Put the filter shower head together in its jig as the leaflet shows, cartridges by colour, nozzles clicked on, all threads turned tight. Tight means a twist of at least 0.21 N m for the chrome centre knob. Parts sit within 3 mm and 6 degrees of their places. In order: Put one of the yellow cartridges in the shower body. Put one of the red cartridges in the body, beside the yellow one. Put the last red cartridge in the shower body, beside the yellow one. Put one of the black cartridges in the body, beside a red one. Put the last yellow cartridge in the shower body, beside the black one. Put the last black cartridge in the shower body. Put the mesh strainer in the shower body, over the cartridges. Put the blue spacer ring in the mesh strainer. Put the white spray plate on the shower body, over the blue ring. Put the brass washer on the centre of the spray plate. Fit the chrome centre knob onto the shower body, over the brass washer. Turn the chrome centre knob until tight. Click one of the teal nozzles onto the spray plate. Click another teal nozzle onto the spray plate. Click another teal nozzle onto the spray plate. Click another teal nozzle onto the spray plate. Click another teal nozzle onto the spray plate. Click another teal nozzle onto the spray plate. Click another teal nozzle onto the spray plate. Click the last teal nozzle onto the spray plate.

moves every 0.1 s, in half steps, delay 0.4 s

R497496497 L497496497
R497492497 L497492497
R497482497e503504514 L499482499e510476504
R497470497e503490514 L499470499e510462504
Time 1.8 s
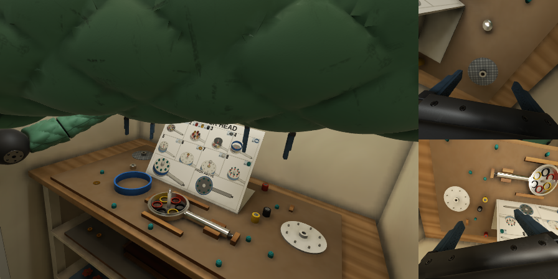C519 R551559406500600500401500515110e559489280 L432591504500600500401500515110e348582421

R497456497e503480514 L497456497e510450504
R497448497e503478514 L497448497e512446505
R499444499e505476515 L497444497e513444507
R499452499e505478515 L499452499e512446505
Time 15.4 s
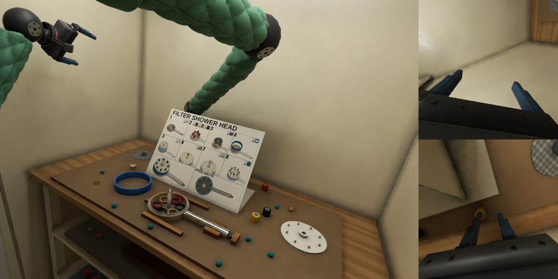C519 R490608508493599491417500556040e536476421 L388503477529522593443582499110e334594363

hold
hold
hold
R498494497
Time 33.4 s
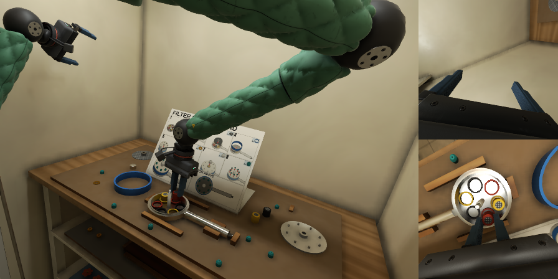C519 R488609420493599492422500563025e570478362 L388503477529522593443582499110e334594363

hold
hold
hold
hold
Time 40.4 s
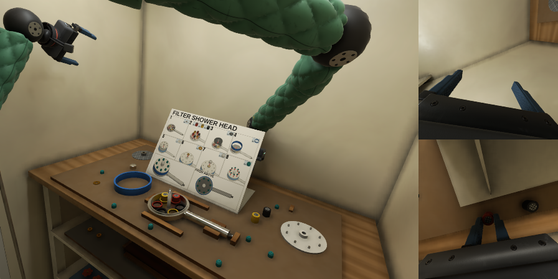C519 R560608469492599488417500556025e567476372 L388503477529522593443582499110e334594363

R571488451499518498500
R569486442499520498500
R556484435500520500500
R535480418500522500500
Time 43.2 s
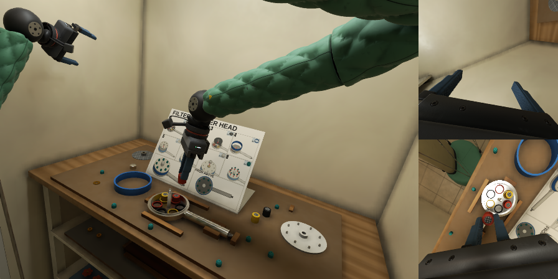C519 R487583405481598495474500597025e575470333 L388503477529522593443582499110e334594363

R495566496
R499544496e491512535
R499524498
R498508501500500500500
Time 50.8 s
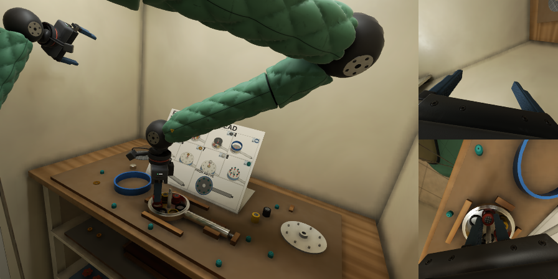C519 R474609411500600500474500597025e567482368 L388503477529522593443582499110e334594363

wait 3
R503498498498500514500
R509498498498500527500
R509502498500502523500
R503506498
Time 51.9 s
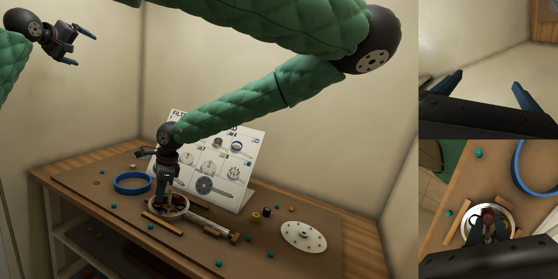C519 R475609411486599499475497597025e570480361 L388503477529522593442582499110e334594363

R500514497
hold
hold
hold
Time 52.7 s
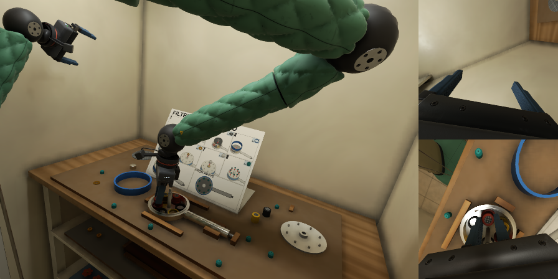C519 R475611411486599498475498597025e569480363 L388503477529522593443582499110e334594363

R495488496502500483500
R492492496502500473500
R492496499501498479500
hold
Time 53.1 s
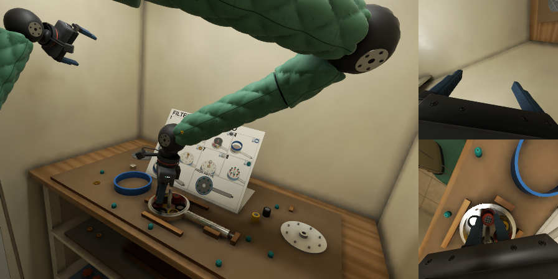C519 R475610412487599499475498597025e570480362 L388503477529522593442582499110e334594364

R499496498500500497500
hold
hold
hold
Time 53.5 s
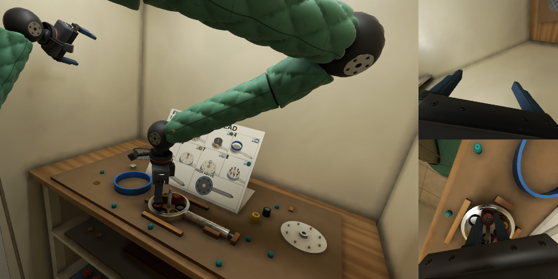C519 R474609412500600500474500597025e567482368 L387503477529522593443582499110e334594363

R499498498
hold
hold
R499498496
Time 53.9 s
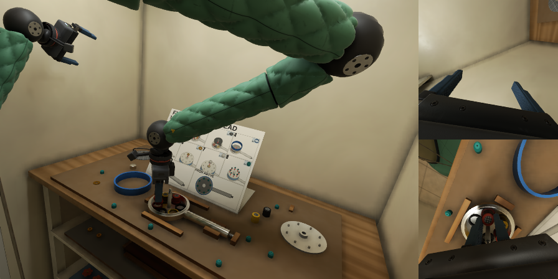C519 R474609411500600500475500597025e567482368 L388503477529522593443582499110e334594363

hold
hold
hold
hold
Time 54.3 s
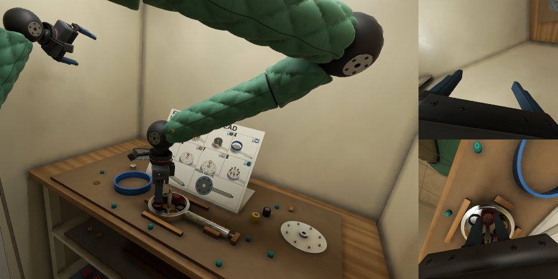C519 R475609411500600500475500597025e567482368 L388503477529522593443582499110e334594363

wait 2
R497498500500500507500
R497498500499500516500
R498496497498500524500
R498496497498500530500
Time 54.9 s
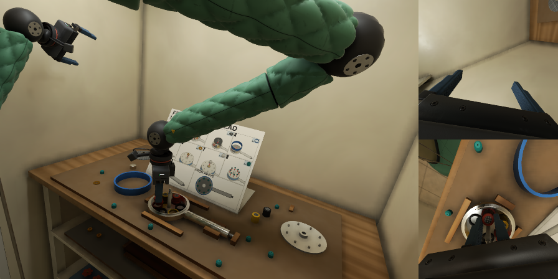C519 R475609411500600500475500597025e568482368 L388503477529522593443582499110e334594363

R498496497498500534500
R499494498500500533500
R497494500499500528500
R497496500500500520500
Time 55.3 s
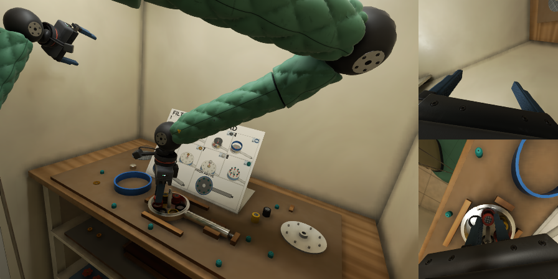C519 R474609411484599499475497597025e570480361 L388503477529522593443582499110e334594363

R497504500500500510500
R499510498
R498514497
R498512497
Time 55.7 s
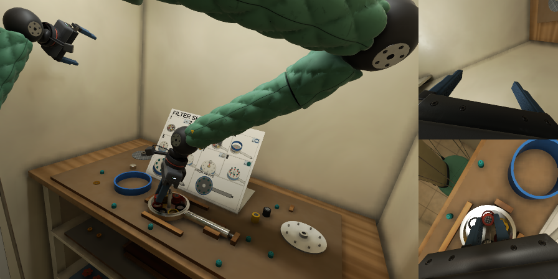C519 R474609411465594498476493597025e572478354 L388503477529522593443582499110e334594363

hold
R498502497
hold
hold
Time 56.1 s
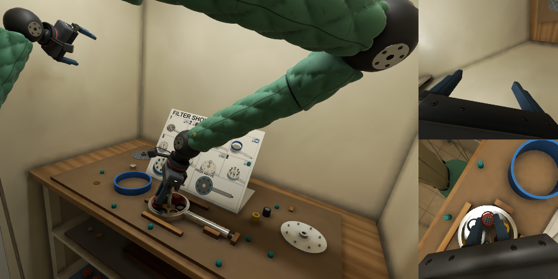C519 R474612411463593498476492597025e571479355 L388503477529522593443582499110e334594363

R498496497
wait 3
R497498500500500500510
R497498500500500500505
hold
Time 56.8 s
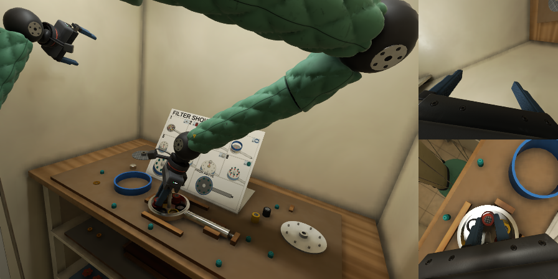C519 R475612411464593498476493597025e571479356 L388503477529522593443582499110e334594363

hold
R498490497
R499476496
R505452496499500498510
R516420495496500498500
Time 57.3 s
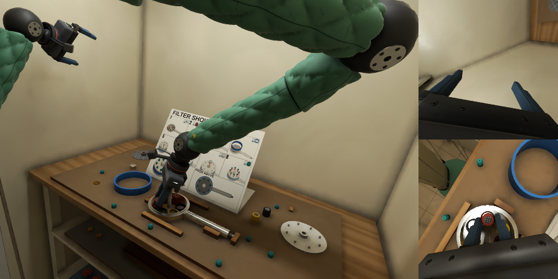C519 R474612412464593498476493597030e571479356 L388503477529522593443582499110e334594363

R535398490494498499500
R563400484493496498500
R591414480494492495500
R613442479495486491500
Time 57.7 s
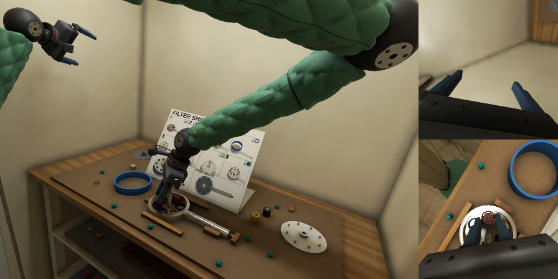C519 R476605411464593497476494597039e573475348 L388503477529522593443582499110e334594363

R628464480499482488500e497482411
R631484480500486490500e496490420
R633494479503488490500e494490426
R634498478503488490500e494490439
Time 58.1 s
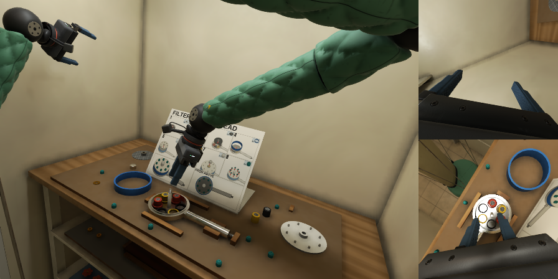C519 R491586408467594492472498596040e575468325 L388503477529522593443582499110e334594363

R631496480503488490500e492490450
R635500485504490492500e494494462
R635504495504488492500e497496480
R634510510504486489500e501500504
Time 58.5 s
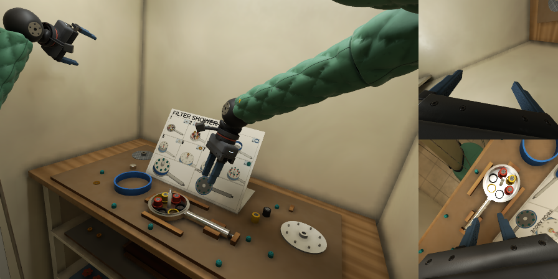C519 R519584404474596490462500592040e574465308 L388503477529522593443582499110e333594363

R629516527504486489500e506504531
R623524545504486492500e508508557
R613530562504484492500e511514583
R597536580502484493500e509522604
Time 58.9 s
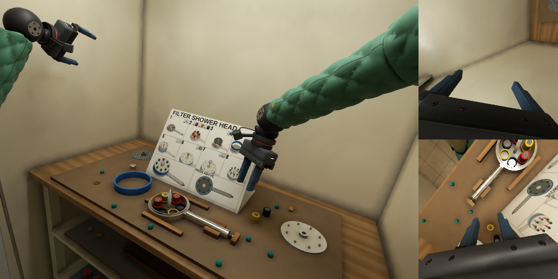C519 R547585402480598490454499589040e573464301 L388503477529522593443582499110e333594364

R581540592502486496500
R568544604504486495500
R551546609504486495500
R532544614504486495500
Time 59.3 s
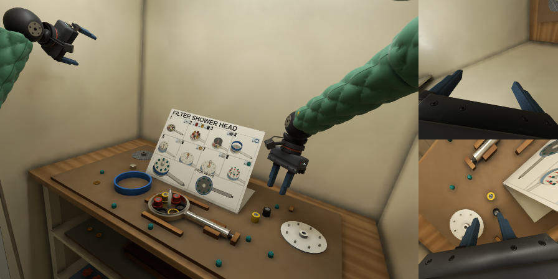C519 R573591413486599491444500583040e575467315 L388503477529522593443582499110e333594364

R510540611502486496500
R484532603503484498500
R461522590503484498500
R444512571503486498500e477518588
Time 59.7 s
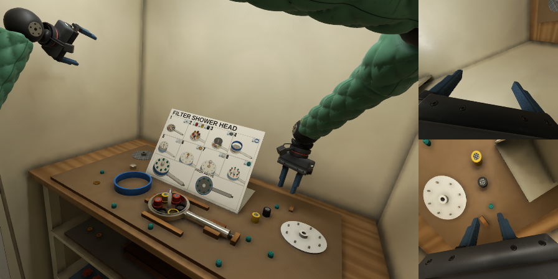C519 R587601435489599491436500577040e574471341 L388503477529522593443582499110e333594363

R431504558502488499500
R422498550502488499500
R416496545500486500500
R416496542500486500500
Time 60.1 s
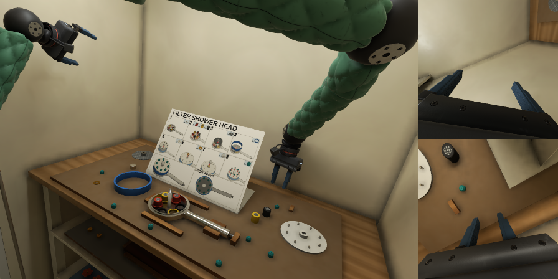C519 R583608456491599491428500570040e570476361 L388503477529522593443582499110e333594363

R417496543500488500500
R417496543500488500500e474506565
R417494543500488500500
R416492542500488500500
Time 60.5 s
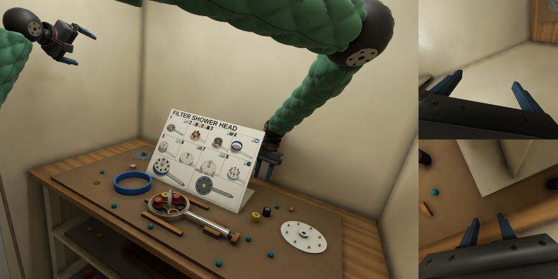C519 R567608467492599491422500562040e567477370 L388503477529522593443582499110e333594363

R421494538500488500500
R430494534500490500500
R441496528500492500500
R461500515500494500500
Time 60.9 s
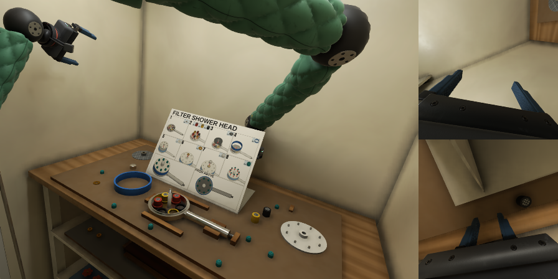C519 R550608476493599490417500555040e563477381 L388503477529522593443582499110e333594363

R476502505
hold
hold
R499494498
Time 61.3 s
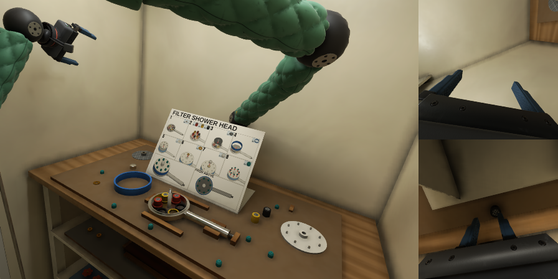C519 R537608483494599489413500549040e560479388 L388503477529522593443582499110e334594363

hold
hold
hold
R498494497
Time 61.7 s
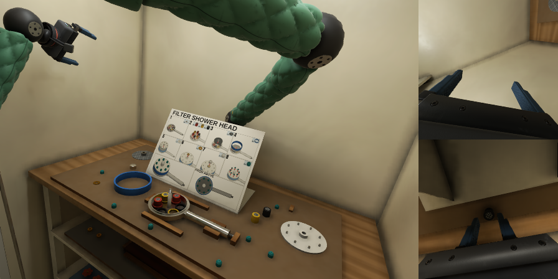C519 R535609484494599489413500548040e560479388 L388503477529522593443582499110e334594363

hold
R498494497
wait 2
R496506495498500501500
R495516494494500502500
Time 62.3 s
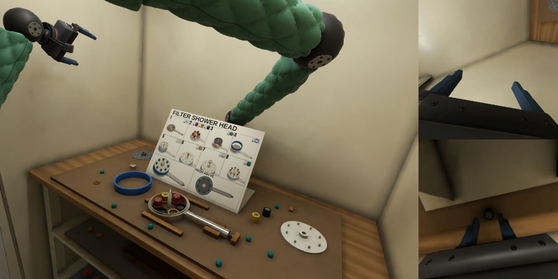C519 R535608484494599489413500548040e560479388 L388503477529522593443582499110e334594363

R495520494
R495516496
R496506495498502501500
hold
R499494496500500500500
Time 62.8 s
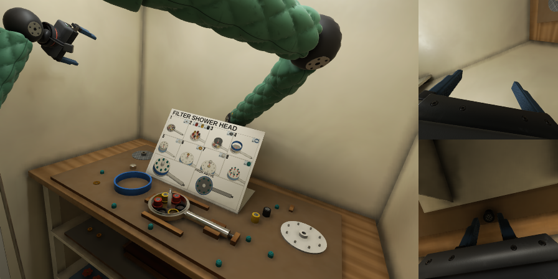C519 R535611483493599487412500548040e558481390 L388503477529522593443582499110e334594363

R499496496502500499481
hold
R499496498500500500500
hold
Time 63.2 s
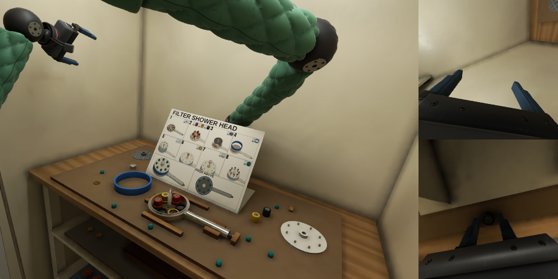C519 R534613483492599486413500549040e558481390 L388503477529522593443582499110e334594363

hold
R497496500500500500495
hold
R498496497
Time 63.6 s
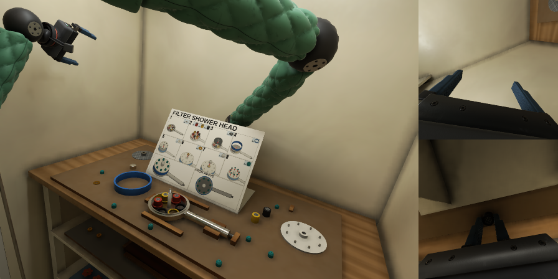C519 R534613483492599486413500549025e558481390 L388503477529522593443582499110e334594363

hold
hold
hold
R508484497503500498500e496496511
R521472494505500496500
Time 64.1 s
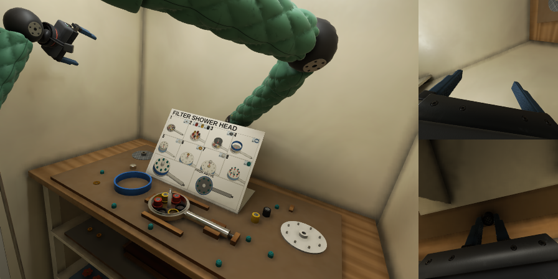C519 R534613483492599486413500549025e558481390 L388503477529522593443582499110e334594363

R545470480505500496500
R569478465
R581488455503500500500
R580494453
R579498452
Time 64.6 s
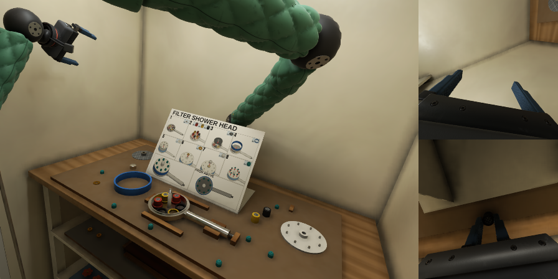C519 R538610482494599488413500549025e561478386 L388503477529522593443582499110e334594363

R580498453
R577496453
R576494451e508500481
R576492444e509496475
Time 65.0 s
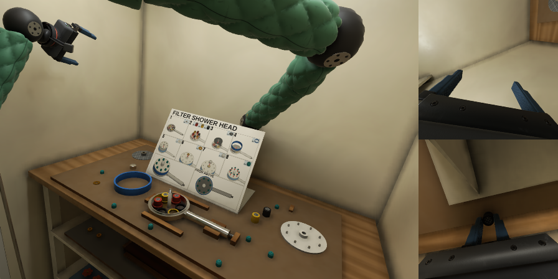C519 R555608473494599490413499549025e566477375 L388503477529522593443582499110e334594363

R569490442499498498500
R563488431
R554484423
R539478412
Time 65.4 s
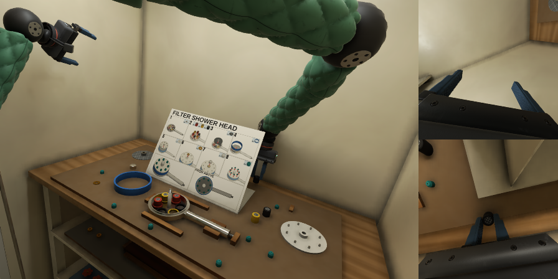C519 R572608464494599490413499549025e569476366 L388503477529522593443582499110e333594363

R522470400
R496462390
R473454380
R449452381
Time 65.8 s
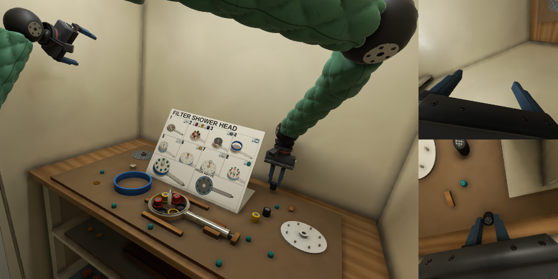C519 R585606449495599489412500548025e573473352 L388503477529522593443582499110e333594363

R430452390500498503500e499484390
R414456397e492490398
R405464406e492490410
R393472420e491488436
